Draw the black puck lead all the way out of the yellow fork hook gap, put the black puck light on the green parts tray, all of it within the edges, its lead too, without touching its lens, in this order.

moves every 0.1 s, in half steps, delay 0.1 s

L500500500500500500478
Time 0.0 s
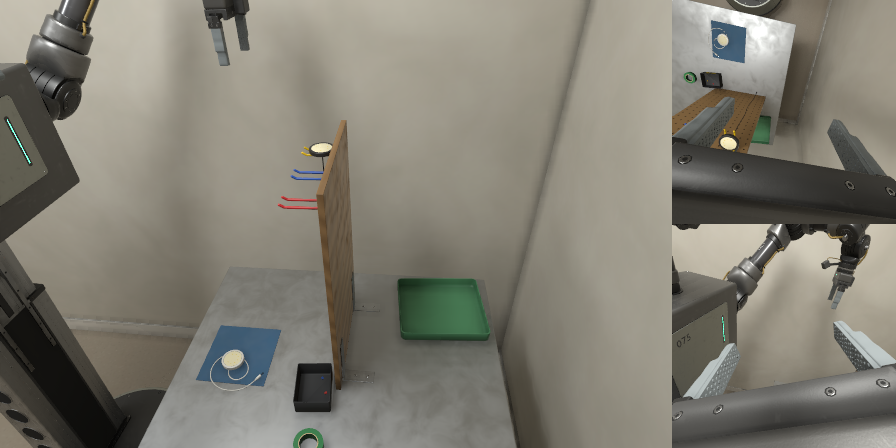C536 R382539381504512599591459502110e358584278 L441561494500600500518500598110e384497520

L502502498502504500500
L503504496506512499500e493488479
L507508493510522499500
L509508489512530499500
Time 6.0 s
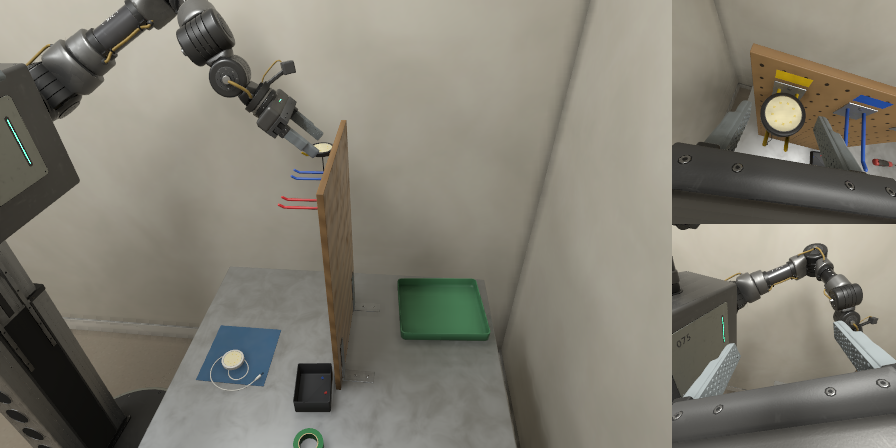C536 R382539381504512599591459502110e358584278 L486600457572569494492500400074e415527513

L512512501
L506506499
hold
hold
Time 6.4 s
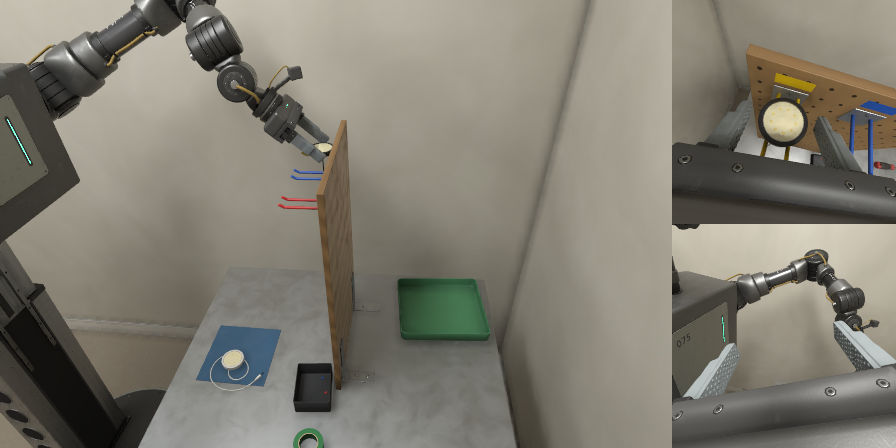C536 R382539381504512599591459502110e358584278 L488602457572569494492500400074e416530513

L498500500500500500460
L500500502500500500460
L500500502500500500460
L500500500500500500460
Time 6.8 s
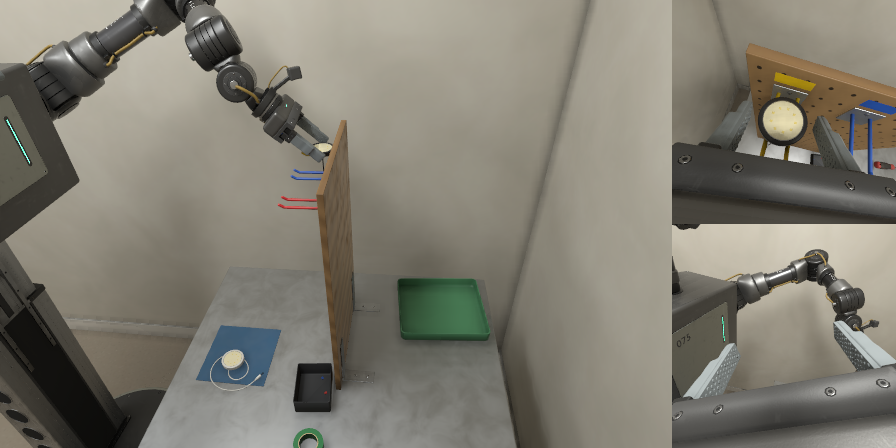C536 R382539381504512599591459502110e358584278 L488602457572569494492500400058e416530513

L500500500500500500460
L500498500500500500490
L500498500500500500490
L500500500500500500490
L500500500
hold
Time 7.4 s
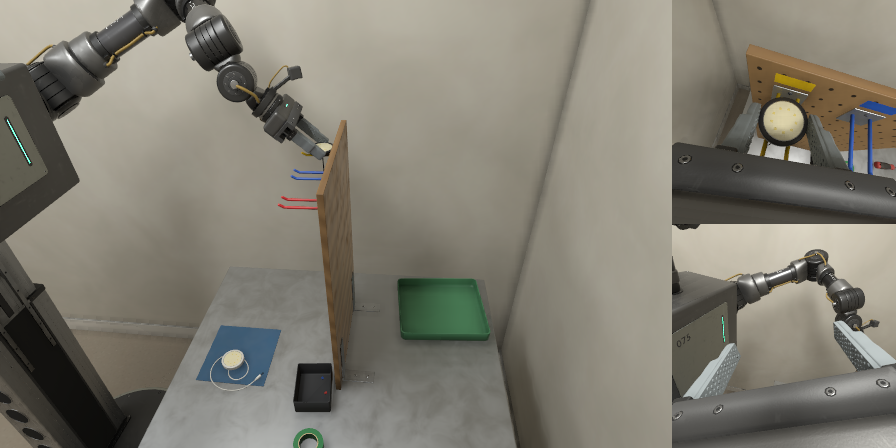C536 R382539381504512599591459502110e358584278 L488602457572569494492500400054e416530513

hold
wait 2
L498492500
L494482501
L482476502
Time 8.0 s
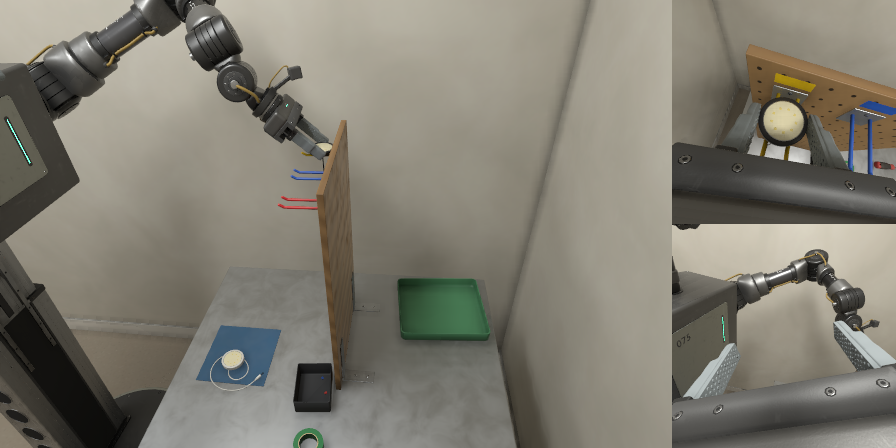C536 R382539381504512599591459502110e358584278 L488601457572569494492500400054e416529513

L466476504
L448484506
L433492512
L423500526500502500500e475478529
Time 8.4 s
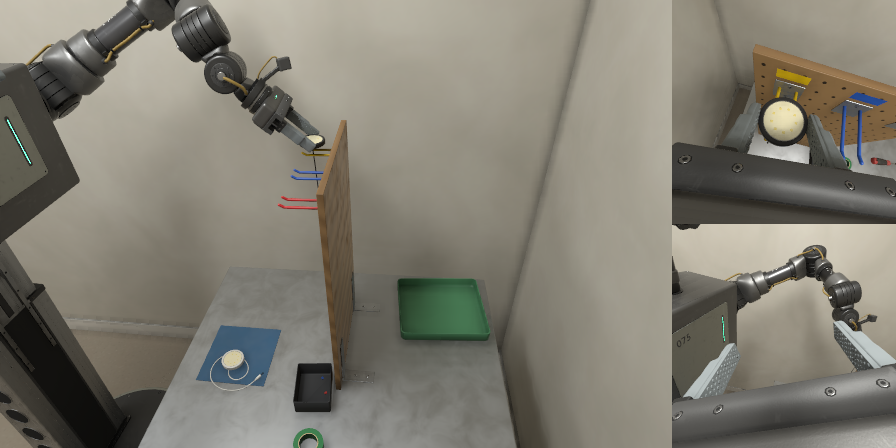C536 R382539381504512599591459502110e358584278 L480597458573569494492500400054e413525516

L425500544e468480548
L451500575500504500500e462502581
L486500598
L516502611500504502500
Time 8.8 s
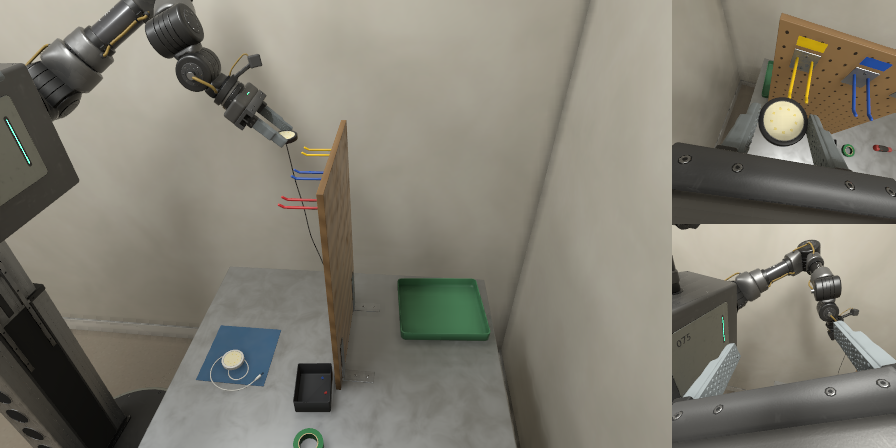C536 R382539380504512599591459501110e358584278 L467597469573568493490500401054e405525532

L537502606
L563500585500504500500
L582498562500504498500e487538538
L599498536500504498500e510524503
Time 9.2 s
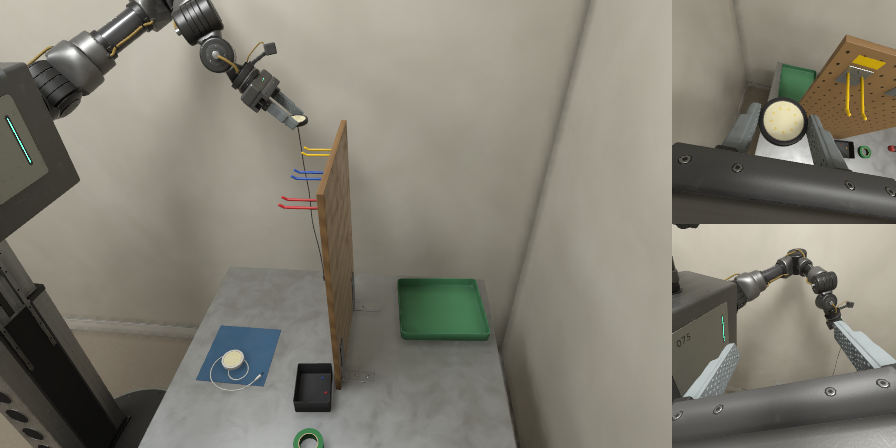C536 R382539381504512599591459502110e358584278 L477597489572569491487500401054e399535548

L611496514e529512474
L615498500500504498500
L614500494
L611500488500504498500
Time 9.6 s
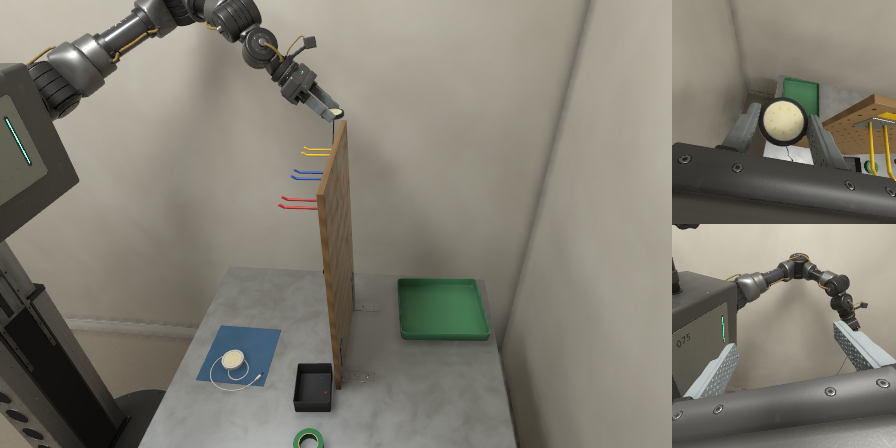C536 R382539380504512599591459501110e358584278 L500597492572569488484500401054e407538540

L611498484500504498500
L605496483502504498500
L595496482
L577498484500502498500
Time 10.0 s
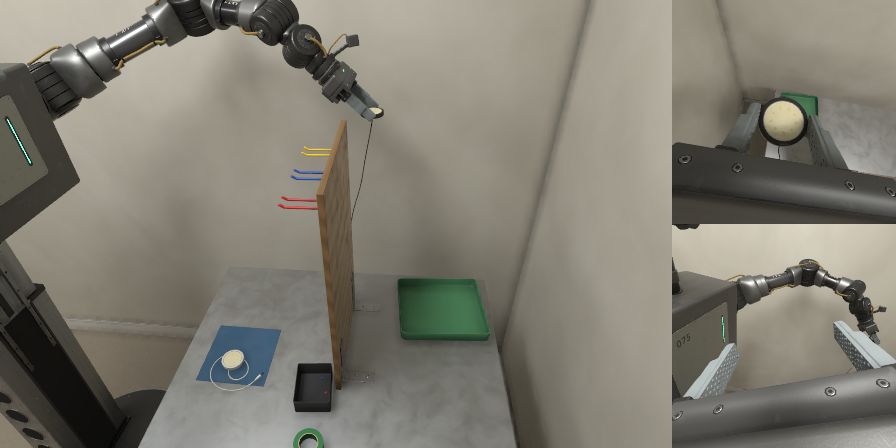C536 R382539381504512599591459501110e359583278 L522597490572569487482500402054e418542524

L557498487
L532500494
L510500497
hold
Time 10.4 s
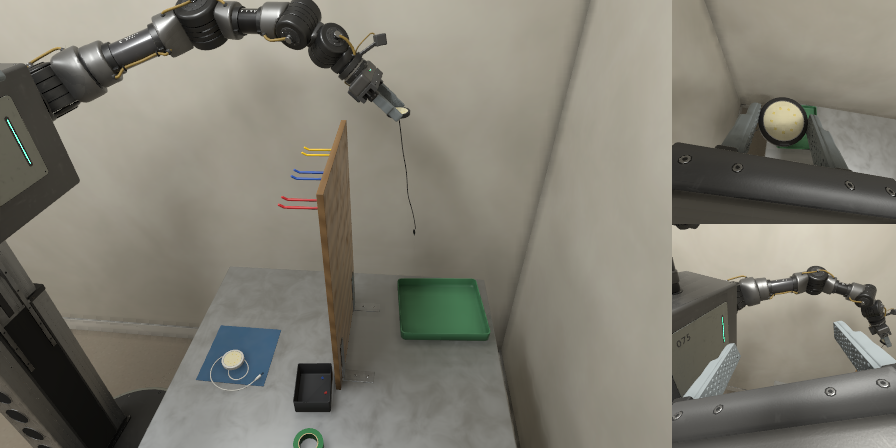C536 R382539380504512599591459501110e358584278 L533597488572568486481500402054e422545515

hold
hold
hold
hold
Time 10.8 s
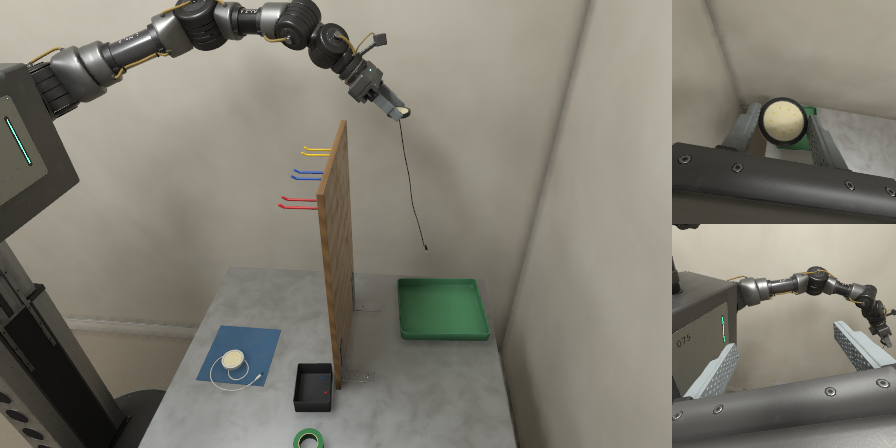C536 R382539381504512599591459502110e358584278 L532597488572568486481500402054e422545515

L500498498
hold
hold
hold
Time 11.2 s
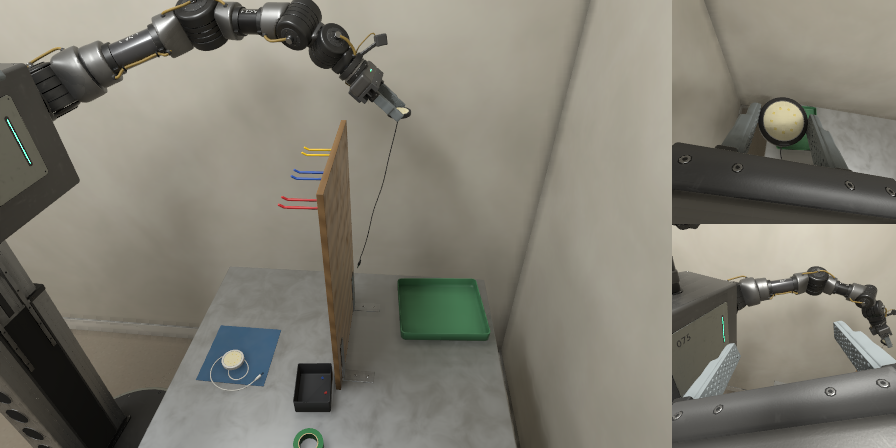C536 R382539381504512599591459502110e358584278 L532597488572568486481500402054e422545515

hold
hold
hold
hold
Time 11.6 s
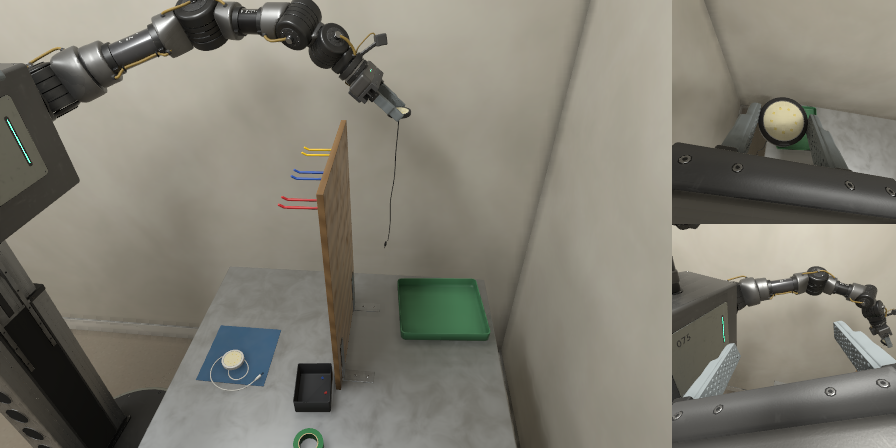C536 R382539381504512599591459502110e358584278 L532597488572568486481500402054e422545515

hold
hold
hold
hold
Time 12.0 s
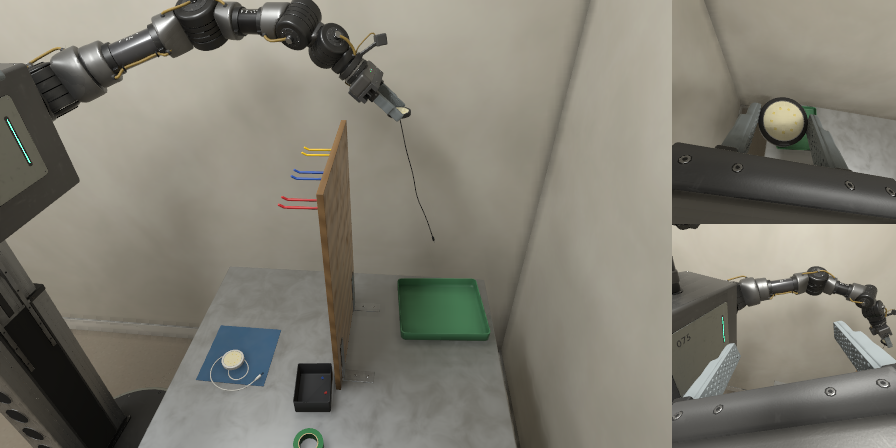C536 R382539381504512599591459502110e358584278 L532597488572568486481500402054e422545515

hold
hold
hold
hold
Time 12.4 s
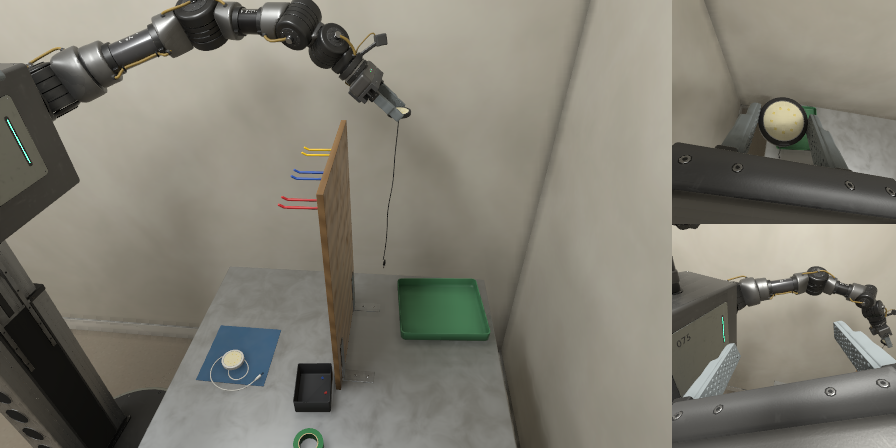C536 R382539381504512599591459502110e358584278 L532597488572568486481500402054e422545515

hold
hold
hold
hold
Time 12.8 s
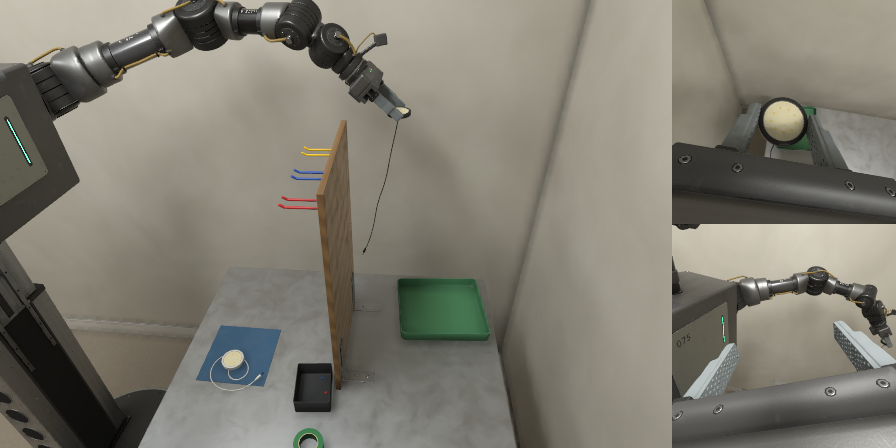C536 R382539381504512599591459502110e358584278 L532597488572568486481500402054e422545515

hold
hold
hold
hold
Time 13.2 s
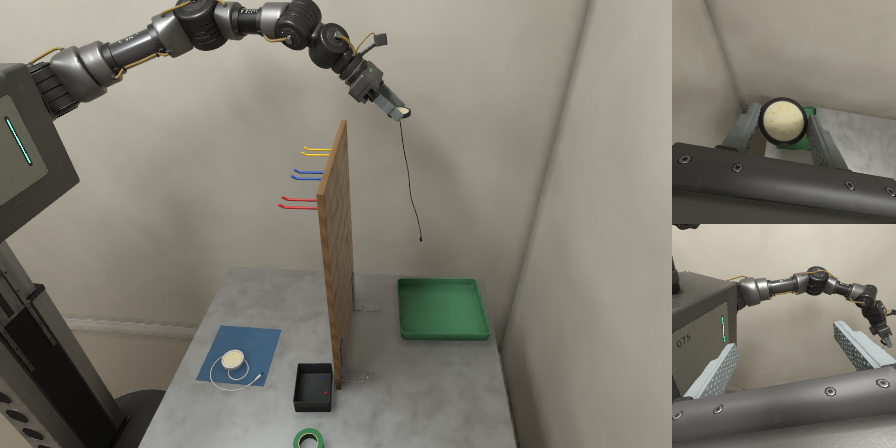C536 R382539381504512599591459502110e358584278 L532597488572568486481500402054e422545515

hold
hold
hold
hold
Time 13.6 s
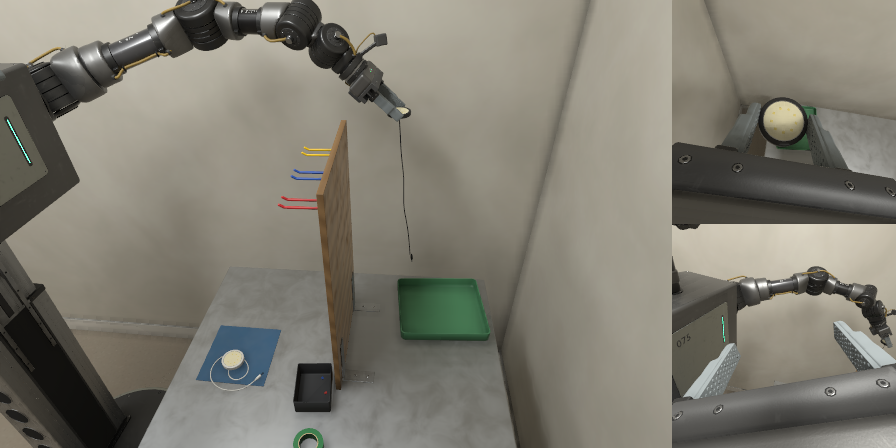C536 R382539381504512599591459502110e358584278 L532597488572568486481500402054e422545515

hold
hold
hold
hold
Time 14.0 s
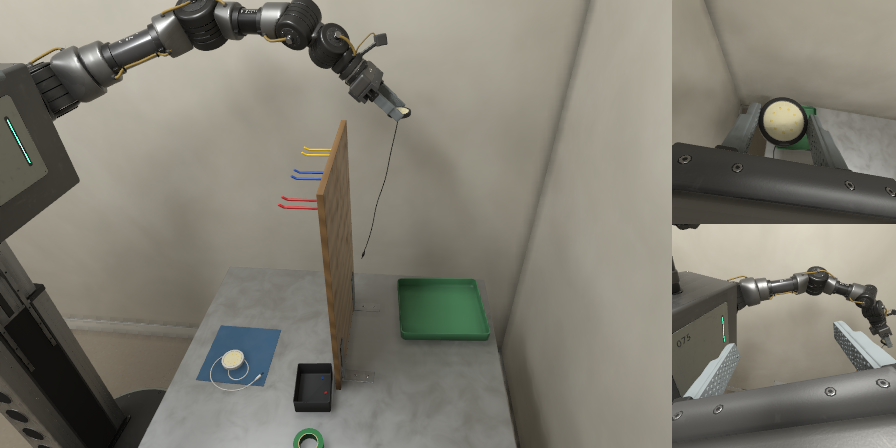C536 R382539381504512599591459502110e358584278 L532597488572568486481500402054e422545515

hold
hold
hold
hold
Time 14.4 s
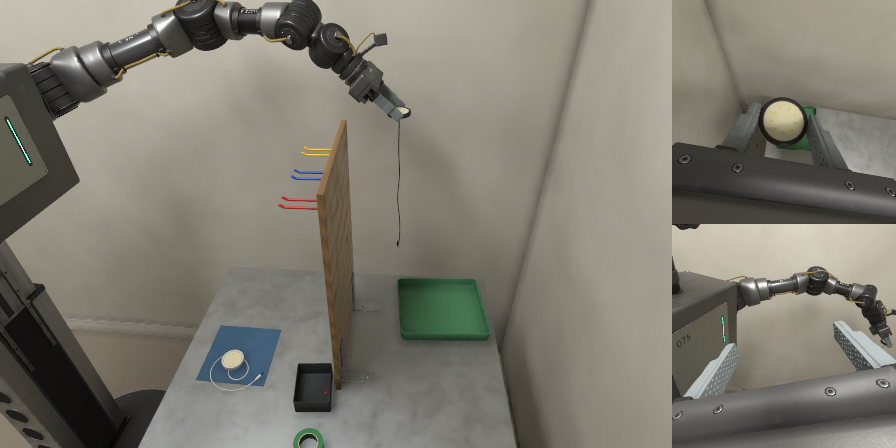C536 R382539381504512599591459502110e358584278 L532597488572568486481500402054e422545515

hold
hold
hold
hold
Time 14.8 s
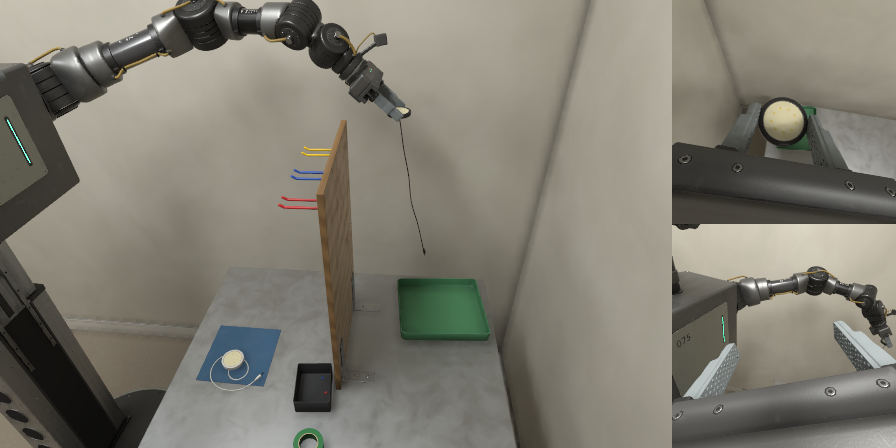C536 R382539381504512599591459502110e358584278 L532597488572568486481500402054e422545515

L496500502
L495500505 B502500498
R498500498 L491498507 B503500496
R498500496500502500500 L489500509 B505500494
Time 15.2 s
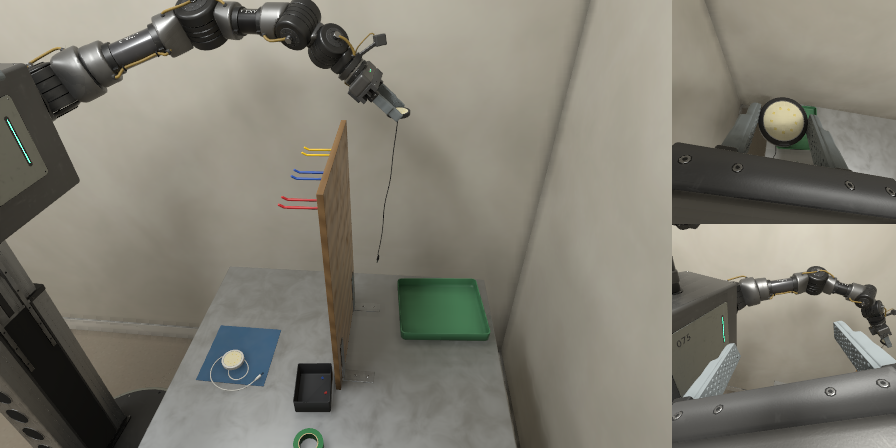C536 R382539380504512599591459501110e358584278 L532596488572568486481500402054e423545516

R497500494 L486500514500498500500 B506500492
R497500494500502500500 L480500517 B508500490
R497500494 L477500523500498500500e482486533 B509500489
R497500496500502500500 L472500532500496500500 B510500488
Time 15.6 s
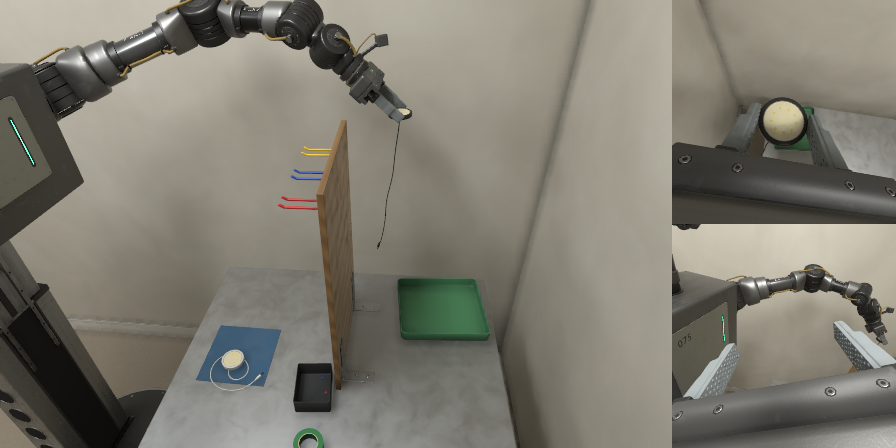C536 R383539377508512599591459498110e356584275 L533597485572568485479500402054e425543518

L468500539500496500500 B511500487
R498500498 L464500542500496502500 B512500485
R497500496 L464500547500494502500 B514500484
R497500494500502500500 L461500550500494500500 B514500483
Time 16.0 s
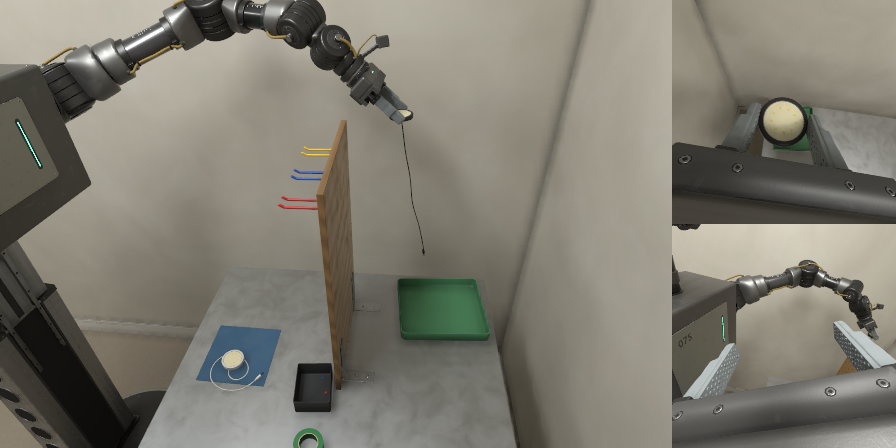C536 R385539372513512598591459493110e353584272 L533596483572568484478500402054e429541522

L458500553500494500500 B515500482
R498500498 L455500557500494500500 B516500480
R498498498 L455500562500494500500 B517500480
R500500498 L454500565500492500500 B516500480
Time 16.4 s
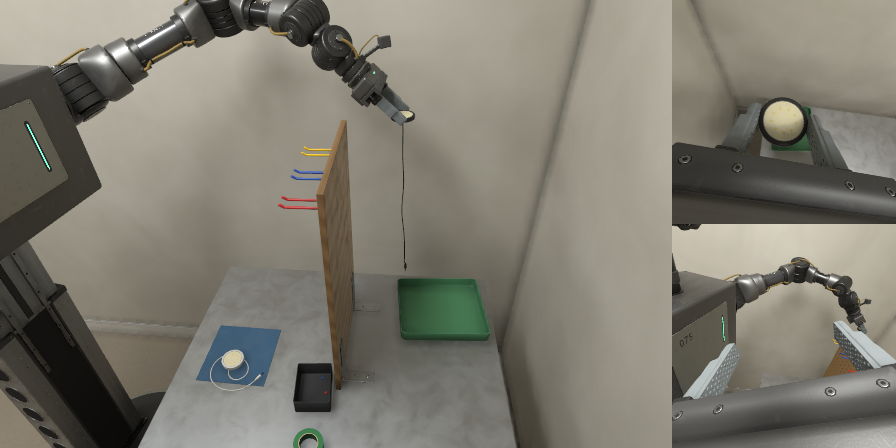C536 R388539366519512597590459488110e350584267 L534596481572568484478500403054e434542528

R499500498500502500500 L452500568501492502500 B517500480
L449500570501492502500 B517500479
L450500571500492500500e453508561 B517500479
L450500570500492500500 B517500479
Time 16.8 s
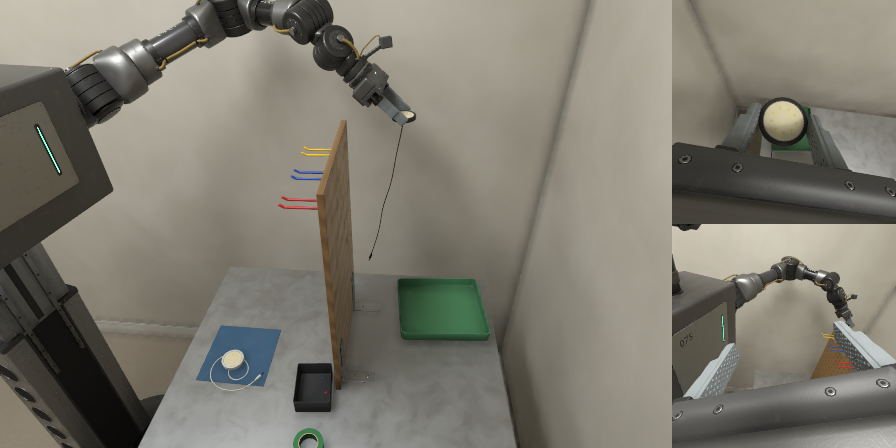C536 R391539359525512596589459482110e347584263 L534597481572568484477500403054e438544532

L449500571500492500500 B517500479
L452500571501492502500 B517500479
L452500568501492502500 B516500481
L453500569500492500500 B515500482
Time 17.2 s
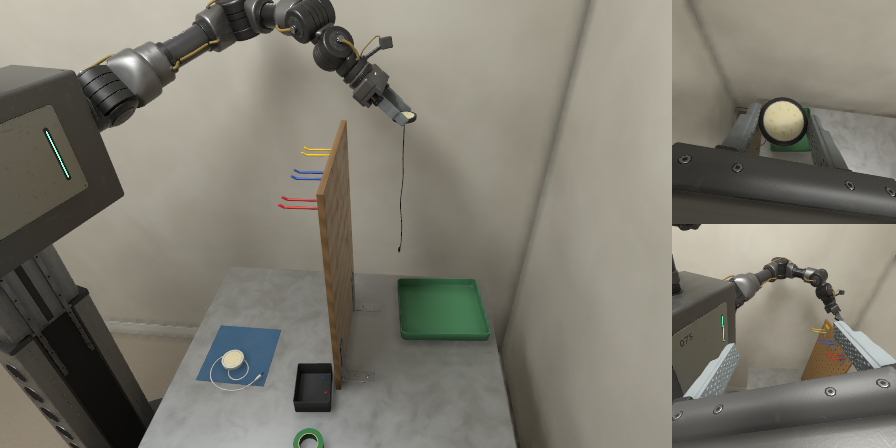C536 R394539353531512594588459476110e344584260 L535596481572568483477500403054e441549536

R501500502 L453500568500492500500 B514500482
R500500504500498500500 L457500563500492500500 B514500483
L460500560501492502500 B513500485
R503500501 L466500556501494502500 B512500486
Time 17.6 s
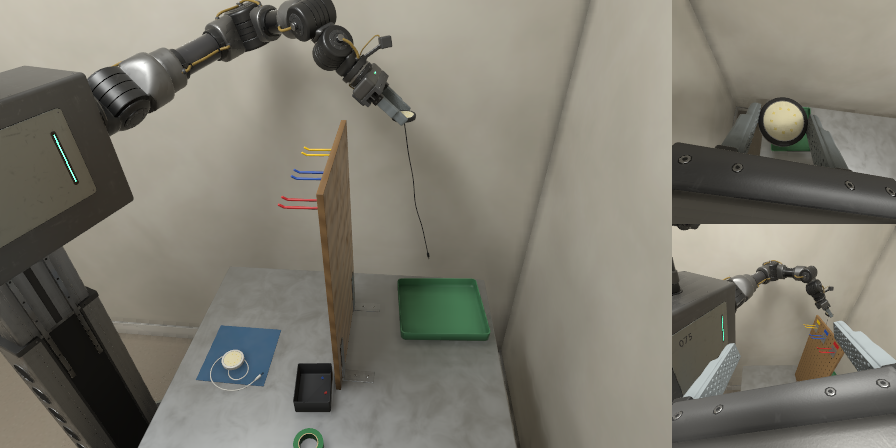C536 R396539348535512593587459473110e342584257 L534596482572568484478500403054e444557538

L468500552500494500500 B511500487
R501498502 L467500548500494500500 B510500488
R502498504500498500500 L470500543500494500500 B508500490
R502500504 L474498539500494500500 B507500492
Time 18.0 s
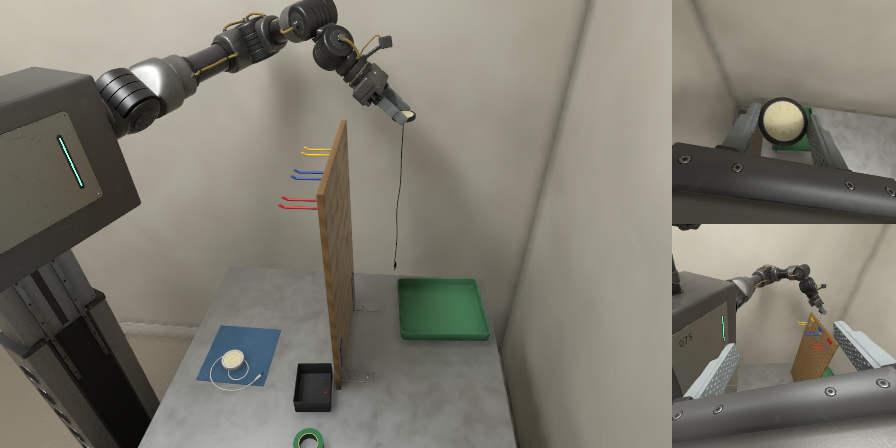C536 R398539344538512592586459469110e341584255 L534597483572568484478500402054e446566538

R504500503500498500500 L481498534 B506500494
R504500503 L485500528501496502500 B504500496
R504500504500498500500 L488502522 B502500498
R503500505 L490498516500498500500
